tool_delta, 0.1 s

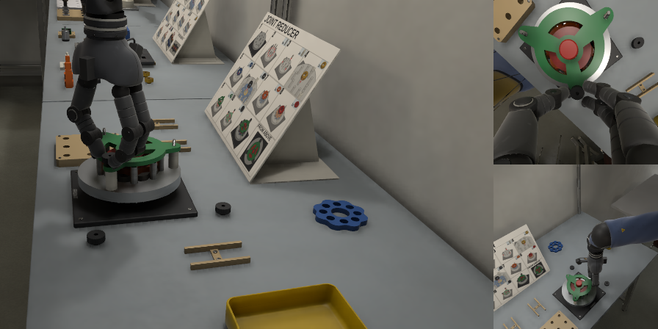R -190 332 760, 0 100 0, 90 0 -44, 23, tips 0 -23 177, 15 21 177, -15 23 178. Base. Camera 450, 3 41 91, 100 -8 0

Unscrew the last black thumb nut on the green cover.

R500500500500500505503t500499500i500502500m500501500 B500500500
